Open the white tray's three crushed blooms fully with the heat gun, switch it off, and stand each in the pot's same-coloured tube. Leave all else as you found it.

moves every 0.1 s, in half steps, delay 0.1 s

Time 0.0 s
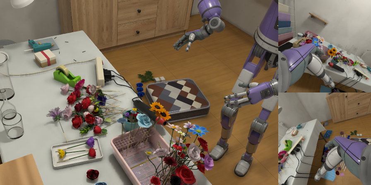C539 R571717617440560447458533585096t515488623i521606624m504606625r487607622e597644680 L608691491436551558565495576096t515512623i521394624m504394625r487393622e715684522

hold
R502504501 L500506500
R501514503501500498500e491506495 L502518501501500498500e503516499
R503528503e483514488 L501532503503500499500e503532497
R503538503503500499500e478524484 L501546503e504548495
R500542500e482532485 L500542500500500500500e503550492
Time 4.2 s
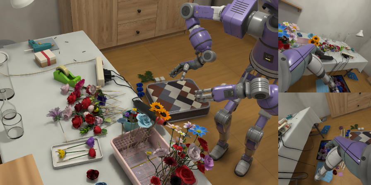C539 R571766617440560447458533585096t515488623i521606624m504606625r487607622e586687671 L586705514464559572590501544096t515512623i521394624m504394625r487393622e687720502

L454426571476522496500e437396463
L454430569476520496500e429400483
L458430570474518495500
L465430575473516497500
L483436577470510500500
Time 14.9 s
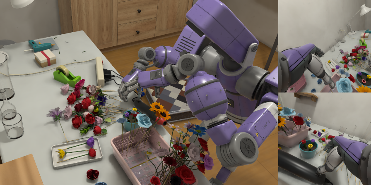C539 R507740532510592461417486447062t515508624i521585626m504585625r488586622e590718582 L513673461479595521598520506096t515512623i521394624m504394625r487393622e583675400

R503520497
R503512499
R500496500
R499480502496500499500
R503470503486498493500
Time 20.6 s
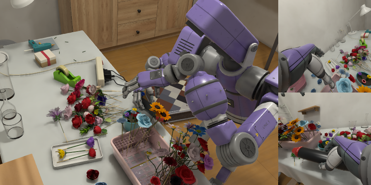C539 R524744523530570435417486447040t515519624i521575625m504574625r487571622e602713580 L513673461479595521598520506096t515512623i521394624m504394625r487393622e583675400

R502492511501498504500e502484511
R505482527499496510500e508468520
R508470548497494520500e520470509
R513462564498492529500
R515456571499490533500
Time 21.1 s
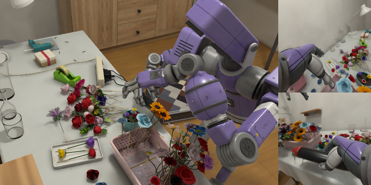C539 R525741529526571435419479445040t515519624i521575625m504574625r487571622e604708583 L513673461479595521598520506096t515512623i521394624m504394625r487393622e583674400

R509452569499488533500
R489450554497490533500
R470448532496492535500
R450444510498492535500
R434440495498494535500t502532490r501495499
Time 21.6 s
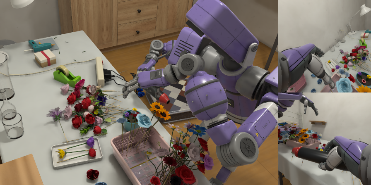C539 R524728544508576435435455439040t515519624i521574625m504574625r487571622e605707582 L513673461479595521598520506096t515512623i521394624m504394625r487393622e583675400

R427440489496494535500
R426440488495496537500
R430442488496496535500e427536504
R428440487495496537500e420532503
R427440489495496537500
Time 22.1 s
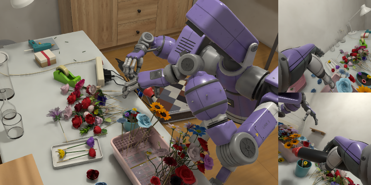C539 R504712542487573433457435438040t515518624i521574625m504573625r488570622e588715585 L513673461479595521598520506096t515512623i521394624m504394625r487393622e583675400

R428444487498496535500
R432452478502498535500
R436464466505498534500
R443482450512500532500
R449496435519502530500
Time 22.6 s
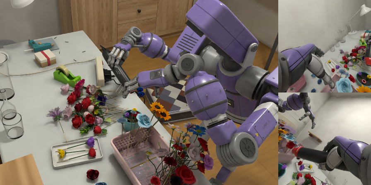C539 R485699536467566432482425436040t515518624i521574625m504573625r488570622e567719586 L513673461479595521598520506096t515512623i521394624m504394625r487393622e583675400

R452504427522504527500e457494502
R452506426522504527500e456488504
R453508428522504527500e453486502
R454508426524504528500e448484503
R453508424523504530500e442478503
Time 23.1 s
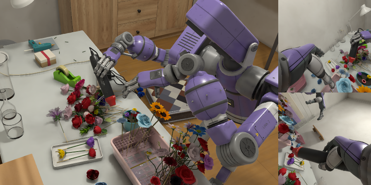C539 R470700518448566446499436423040t515518624i521574625m504573625r488570622e553717586 L513673461479595521598520506096t515512623i521394624m504394625r487393622e583674400

R452508426523504530500
R455508429522504527500
R458508434521504524500
R469506451515502518500
R482504468510502514500
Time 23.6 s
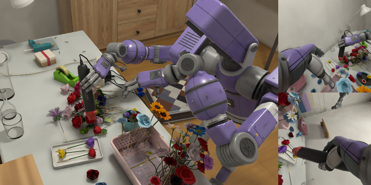C539 R457702499430561462510455411040t515518624i521574625m504573625r488570622e536710586 L513673461479595521598520506096t515512623i521394624m504394625r487393622e583675400

R491502484
hold
hold
R502500501t500533490
hold
